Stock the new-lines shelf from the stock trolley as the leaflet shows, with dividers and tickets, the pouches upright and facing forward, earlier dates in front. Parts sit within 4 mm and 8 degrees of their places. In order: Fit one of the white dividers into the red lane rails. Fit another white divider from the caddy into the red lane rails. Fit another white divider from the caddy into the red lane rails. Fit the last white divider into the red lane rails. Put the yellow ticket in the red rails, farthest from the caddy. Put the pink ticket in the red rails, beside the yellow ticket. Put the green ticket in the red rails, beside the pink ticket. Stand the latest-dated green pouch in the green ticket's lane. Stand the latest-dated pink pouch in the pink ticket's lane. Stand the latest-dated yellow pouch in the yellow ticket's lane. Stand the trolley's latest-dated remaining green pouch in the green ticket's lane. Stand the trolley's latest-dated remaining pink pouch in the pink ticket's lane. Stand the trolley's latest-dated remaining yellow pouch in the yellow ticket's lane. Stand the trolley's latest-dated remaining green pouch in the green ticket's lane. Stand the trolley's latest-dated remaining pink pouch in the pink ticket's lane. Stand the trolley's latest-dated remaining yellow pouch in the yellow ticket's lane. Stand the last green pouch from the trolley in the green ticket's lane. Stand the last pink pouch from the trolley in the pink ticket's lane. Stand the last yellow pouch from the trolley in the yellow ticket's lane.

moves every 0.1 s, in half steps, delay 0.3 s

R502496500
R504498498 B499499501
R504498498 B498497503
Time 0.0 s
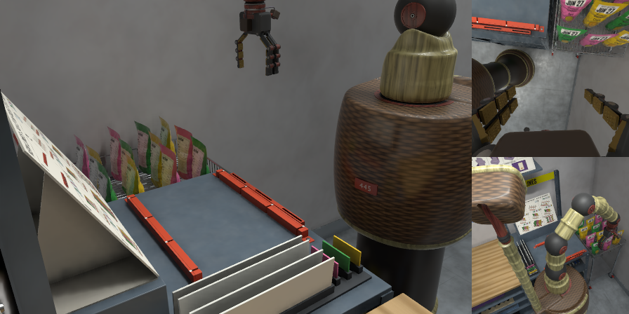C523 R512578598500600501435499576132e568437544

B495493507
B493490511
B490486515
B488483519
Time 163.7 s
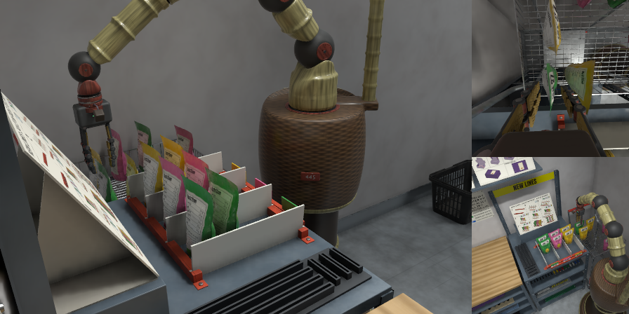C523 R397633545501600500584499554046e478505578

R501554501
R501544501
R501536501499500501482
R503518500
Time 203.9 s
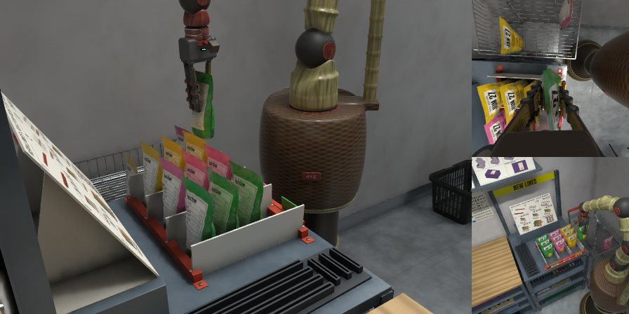C523 R476588545499600501579500561029e545460599

R576498379
R576496379496502498500
R576496379
R576498379497502497500
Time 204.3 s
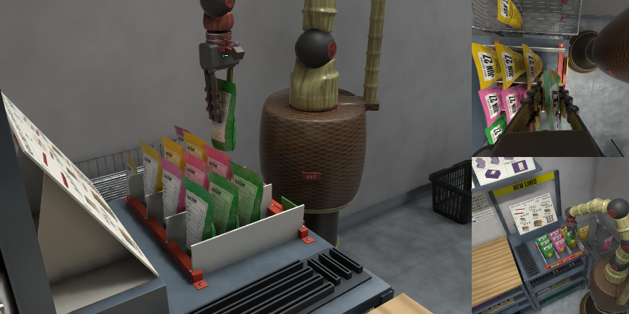C523 R491588520499600501580500560029e545461590

R575502381
R569518389
R558538404
R539568436
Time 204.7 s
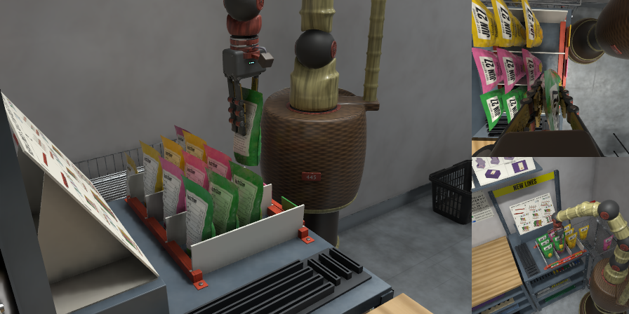C523 R506588496499600501581500559029e545464577

R519588468
R506598492
R501594501
R500578503
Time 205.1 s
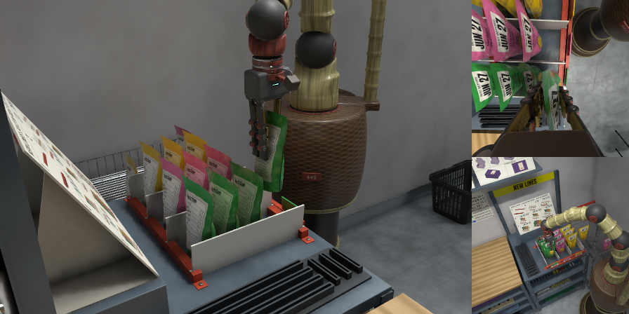C523 R514603481500600501581499559029e544471563

R500560503
R500532500
hold
hold
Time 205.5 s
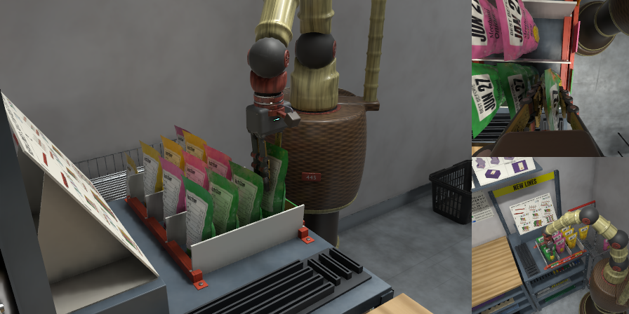C523 R514618481500600501581499559029e541477556

hold
R500498503
hold
hold
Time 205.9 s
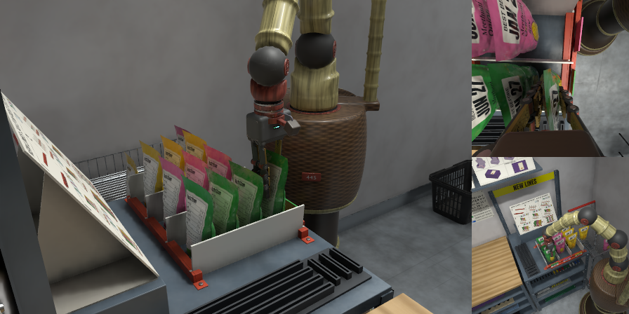C523 R514619481500600500581500559029e541478555

R499498501
R497498503
hold
hold
hold
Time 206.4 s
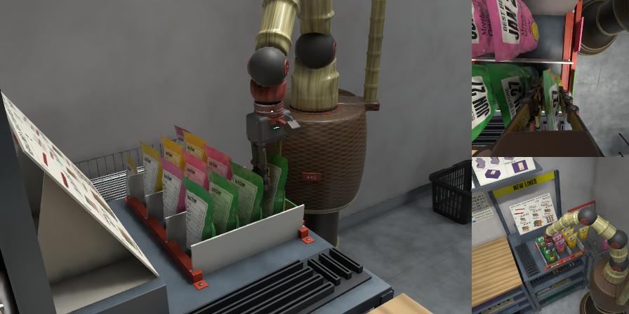C523 R514619481500600500581500559029e541478555

hold
R501506501
R501516501
R501524501
R501524501
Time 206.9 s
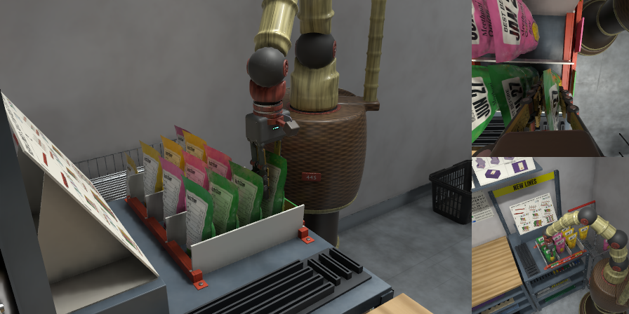C523 R514620481500600500581500559029e540479554

R500518503
R500510503
R500502503
R501500504500500500513
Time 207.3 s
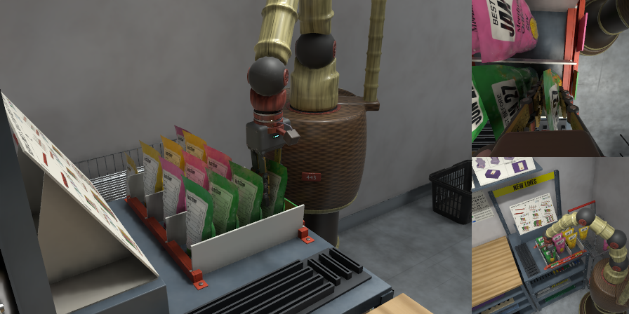C523 R514625481500600500581500559029e540481552

hold
hold
hold
hold
hold
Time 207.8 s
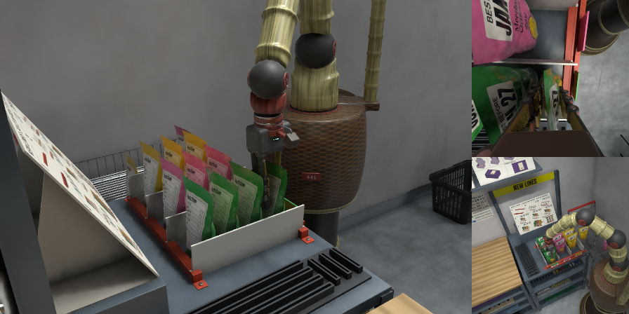C523 R514626481500600500581500559028e539481552

hold
hold
hold
hold
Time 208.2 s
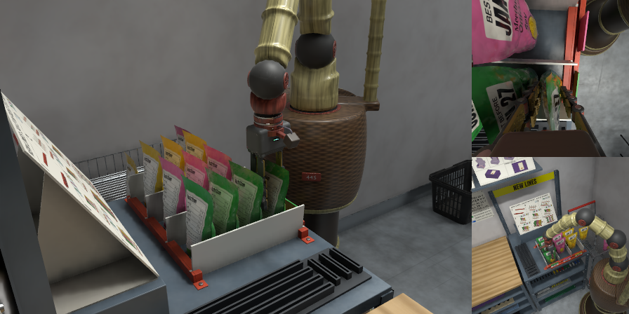C523 R514626481500600500581500559042e539481552

hold
hold
hold
hold
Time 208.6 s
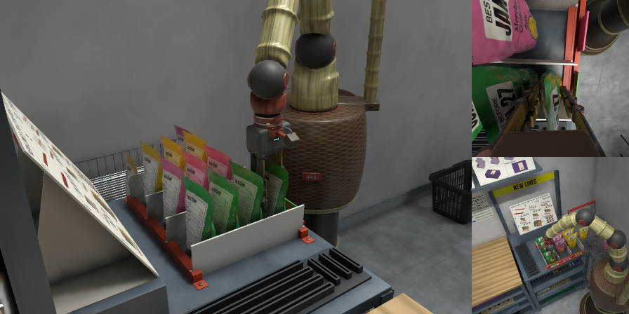C523 R514626481500600500581500559042e539481552

hold
hold
hold
R500472503
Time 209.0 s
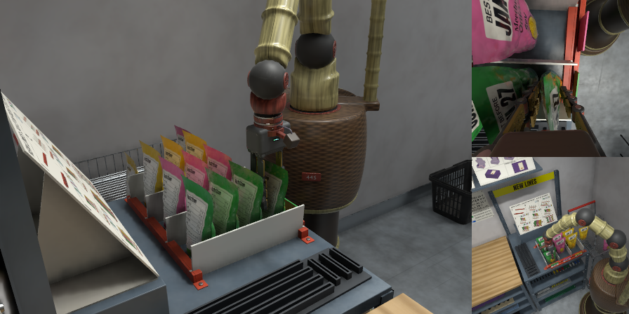C523 R514626481500600500581500559042e539481552

R500444503500500500504
R500406500
R500384506
R491372522
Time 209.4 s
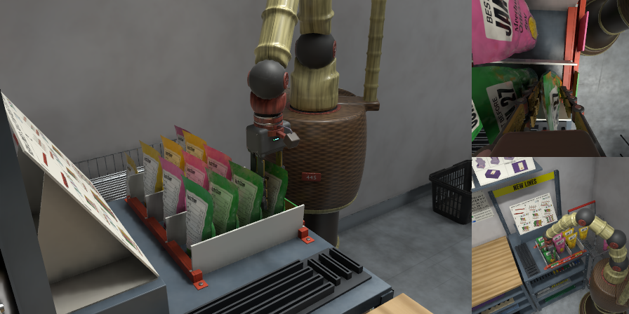C523 R514621481500600500581500559042e540479554

R479384550
R460424586
R445464614
R438494630
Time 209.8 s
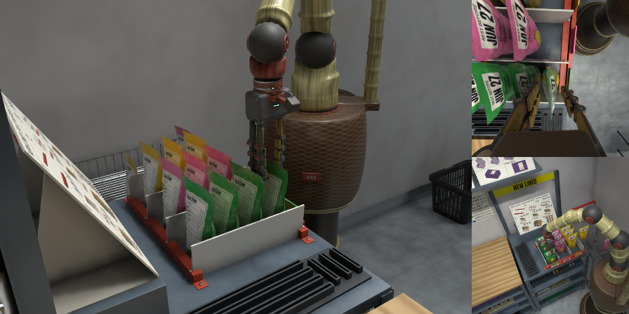C523 R512598486500600500581500559046e544469567

R436498631
R438500632
R438498632501498501500
R438500632
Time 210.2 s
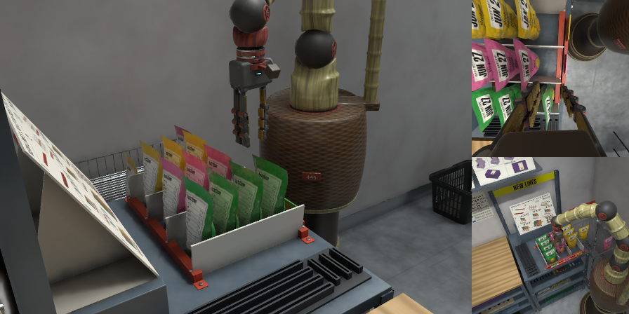C523 R503594506501600499581500559046e545463584

R439500631
R439508631
R439516631
R441528630
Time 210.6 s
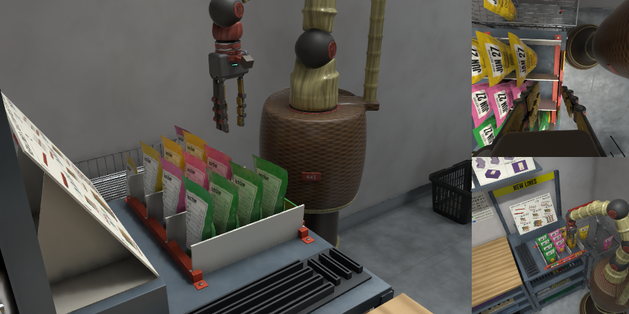C523 R488594535501600499580500560046e546461596

R441536627
R442542625
R444546624
R444550624
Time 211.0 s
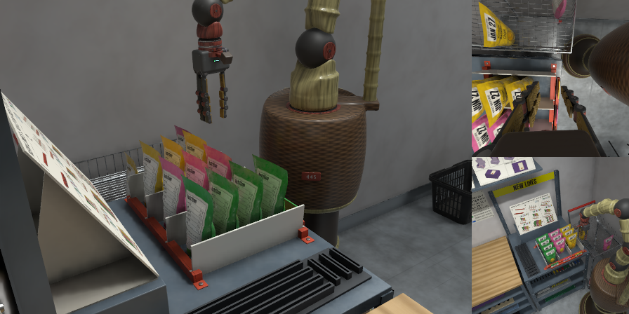C523 R476599561501600499580500560046e544461602

R444550624503498503496
R444548624
R444548624
R445546620
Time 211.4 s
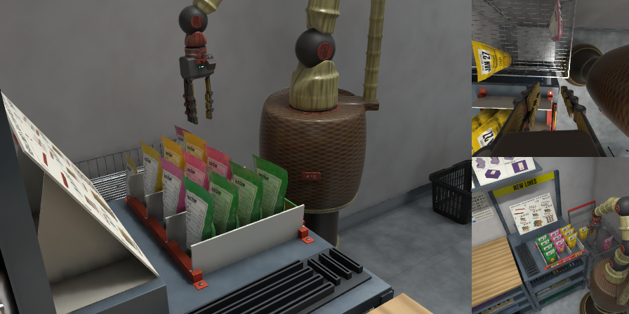C523 R464609585501600499580500560046e534464605

R450542610503500503510
R463532587504500502504
R477522560
R489510532
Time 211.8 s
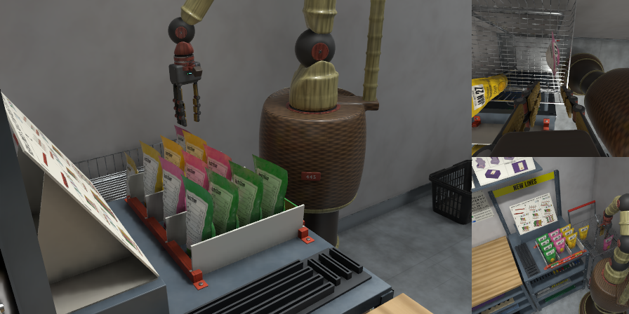C523 R453619609500600499580500560042e521469611

hold
hold
hold
hold
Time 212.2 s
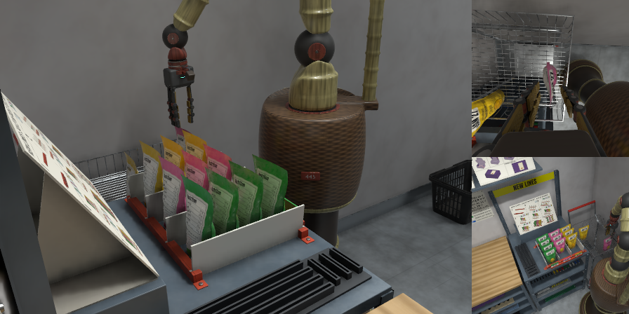C523 R449622617500600500580500560046e516472614

hold
R501518501
R501540499
R503560497
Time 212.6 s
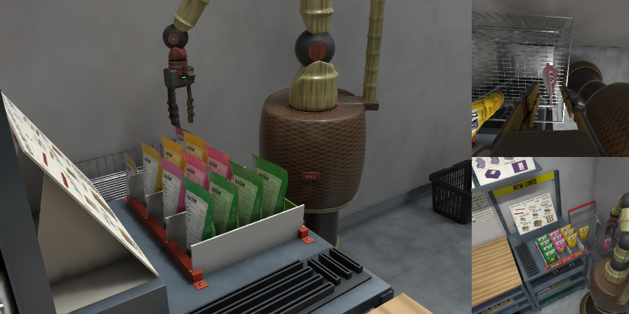C523 R449622617500600500580500560046e516472614

R501568499499500501500
R503574500
R503574503
R501566501
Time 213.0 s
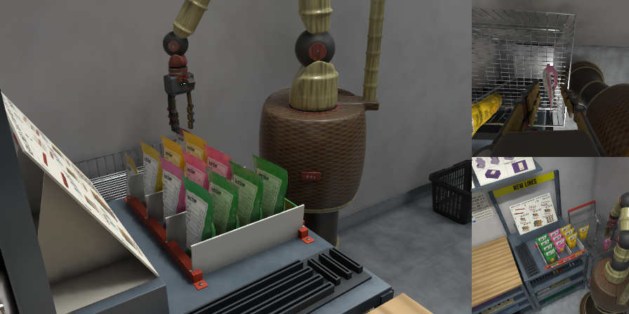C523 R449631616500600500580499560046e509477614

R504556502
R503544500
R501534501500500500482
R501520501
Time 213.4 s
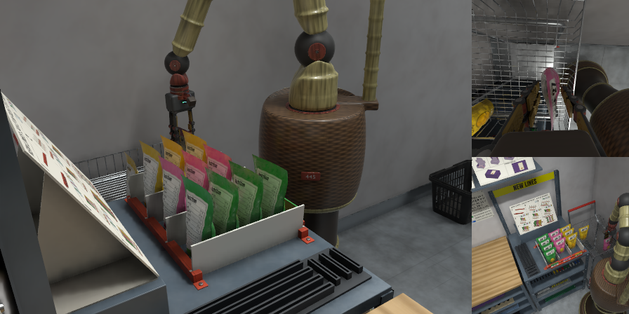C523 R449647616500600500580500560046e499486614

hold
hold
hold
hold
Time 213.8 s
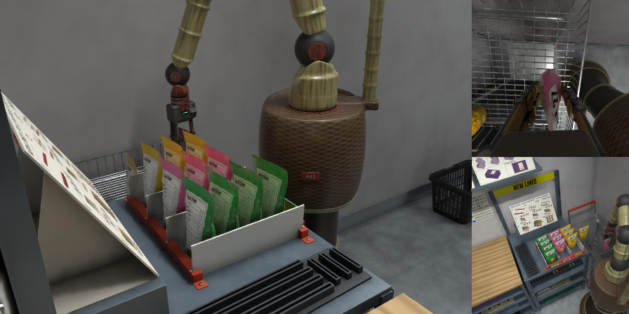C523 R449653616501600500580499560045e496489614

hold
R501496501500500500497
hold
hold
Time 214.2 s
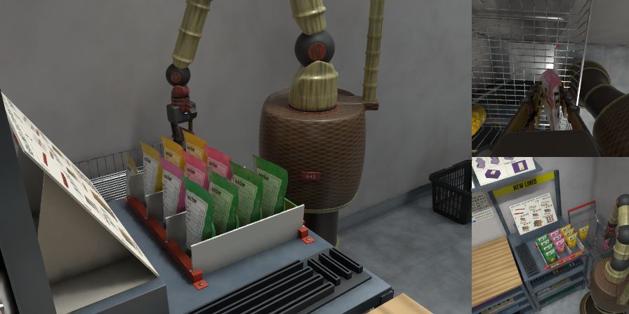C523 R449653616500600500580500560029e496489614

R501494501
R501474501
R501446501
R503408500
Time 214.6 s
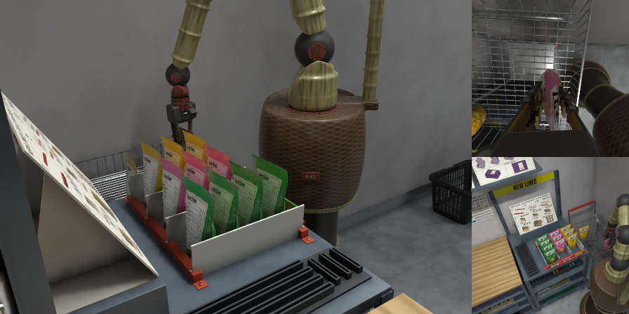C523 R449653616501600500580500560028e496489614

R507382499
R507364490
R514364476500500500500
R526380446
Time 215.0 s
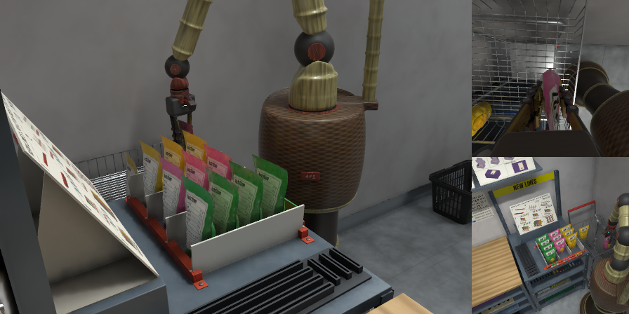C523 R449637616500600500580500560028e507479614

R541400418
R550420396
R555432386
R556440382
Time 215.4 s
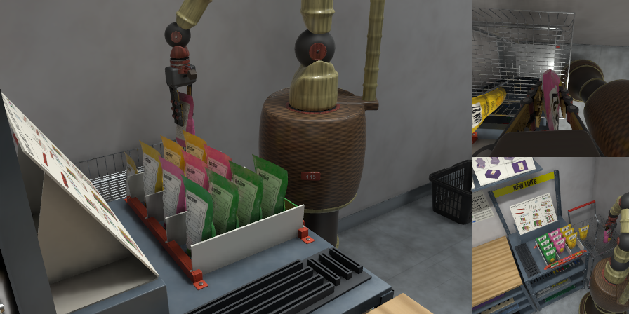C523 R453615609499600500580501560028e526467610

R558444380
R558450380497502497500
R558458377
R558468375
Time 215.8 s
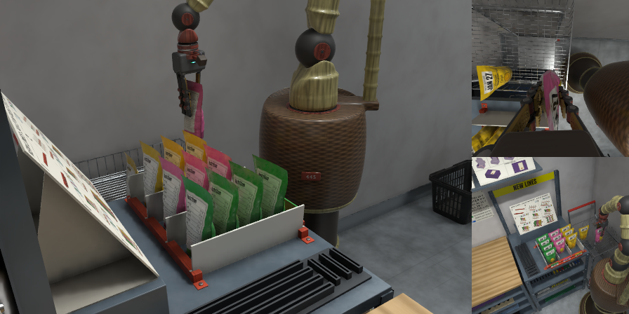C523 R463602585499600501580500560028e540462605

R561478372
R562488370
R559494370
R559496370496502498500
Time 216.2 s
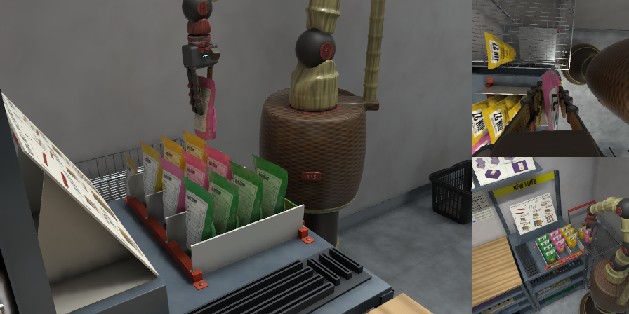C523 R476594557499600501580500560028e546460602

R558498369
R559500370
R556508376
R547536401
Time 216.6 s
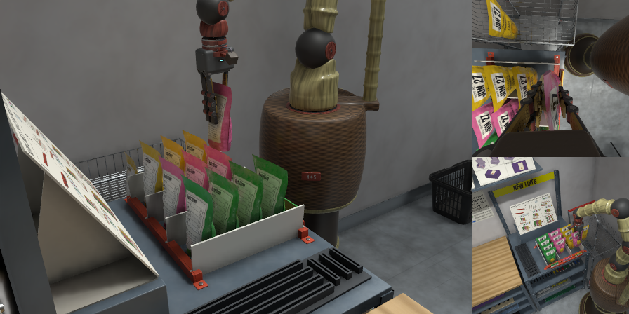C523 R486594534499600501581500559028e545461593

R533566430
R518590467
R505592487
R501580501
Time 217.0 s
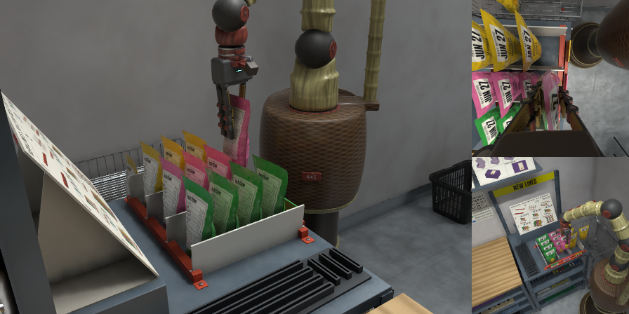C523 R497601510500600501581500559028e541466579

R500558503
R501532501
R501510501
hold
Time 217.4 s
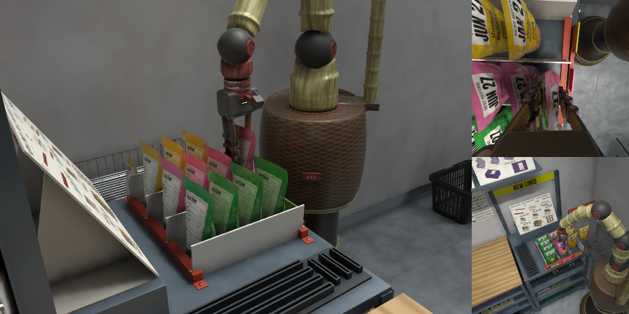C523 R498617508500600500581500559028e536472571

hold
hold
hold
R501506504
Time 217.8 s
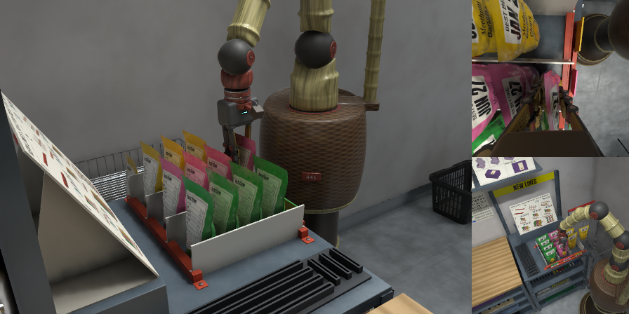C523 R498619508500600499581500559028e536472570

R503516506
R503524506
R501526501
R500520500
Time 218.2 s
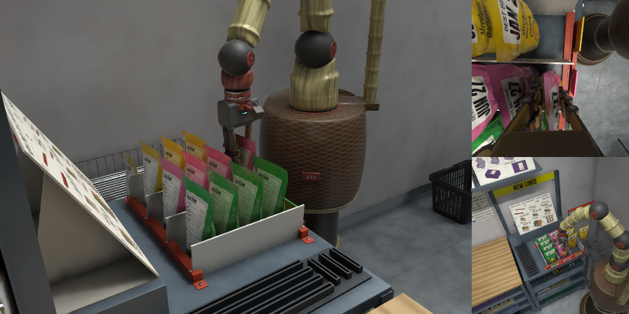C523 R498621509500600500581500559028e535473569

R501512501
hold
R501500504500500500514
hold
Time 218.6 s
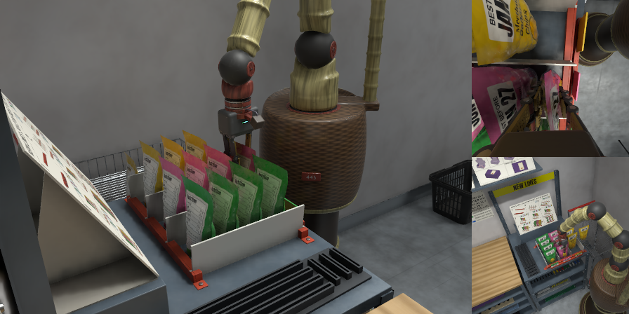C523 R498625508500600500581500559028e533475567

hold
hold
hold
hold
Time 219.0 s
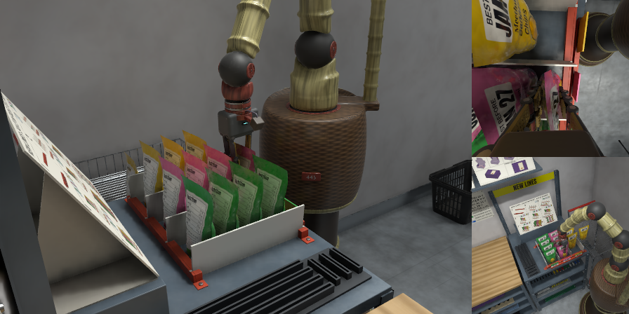C523 R498626509500600500581500559032e533476566

hold
hold
hold
hold
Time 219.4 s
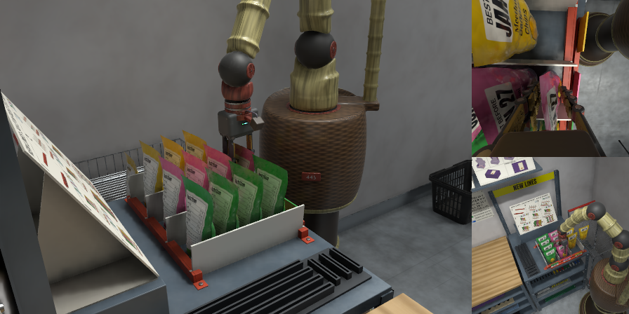C523 R498626509500600500581500559042e533476566

R501474501
R501448501500500500504
R501410501
R501388504
